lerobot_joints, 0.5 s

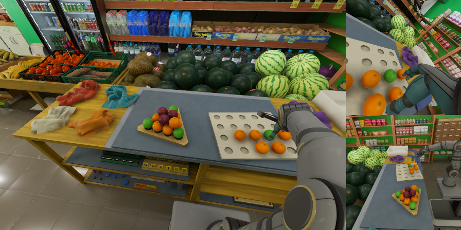R joints 4 -6 -20 114 -28 36 40, 433 -209 134, 4 -4 -100, 68 -73 5, 74, tips 13 -4 105, 18 82 105, 3 82 105. Torso joints 381. Base. Camera 21 170 577, 72 10 -69, 14 -99 0
{"j1.pos": 4.1, "j2.pos": -5.8, "j3.pos": -19.9, "j4.pos": 114.4, "j5.pos": -27.7, "j6.pos": 36.2, "j7.pos": 39.7, "grip.pos": 91, "thumb_x.pos": 12.7, "thumb_y.pos": -4.1, "thumb_z.pos": 104.6, "index_x.pos": 18.1, "index_y.pos": 82.1, "index_z.pos": 105.2, "middle_x.pos": 3.2, "middle_y.pos": 81.8, "middle_z.pos": 105.2, "t1.pos": 380.7, "forward.pos": 0.0, "left.pos": 0.0, "turn_left.pos": 0.0}

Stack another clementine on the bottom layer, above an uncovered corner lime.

{"j1.pos": 7.7, "j2.pos": 0.3, "j3.pos": -25.9, "j4.pos": 113.5, "j5.pos": -18.8, "j6.pos": 28.6, "j7.pos": 27.8, "grip.pos": 91, "thumb_x.pos": 12.8, "thumb_y.pos": -4.1, "thumb_z.pos": 104.6, "index_x.pos": 18.1, "index_y.pos": 82.3, "index_z.pos": 105.1, "middle_x.pos": 3.3, "middle_y.pos": 81.7, "middle_z.pos": 105.1, "t1.pos": 380.8, "forward.pos": -0.1, "left.pos": -0.1, "turn_left.pos": 0.0}
